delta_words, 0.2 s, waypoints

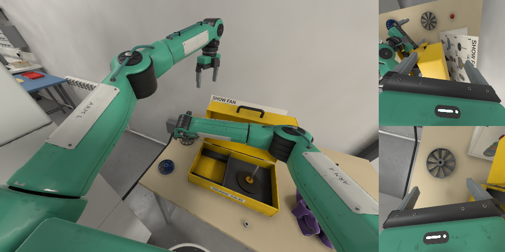R -19 532 522, 1 89 46, 100 0 -3, 110. L 88 237 626, 0 100 0, 73 0 69, 110. Base. Camera 629, 0 64 77, 100 0 0

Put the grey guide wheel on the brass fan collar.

R left 5 down 20 away 46 cw 12 L right 0 tipaway 0
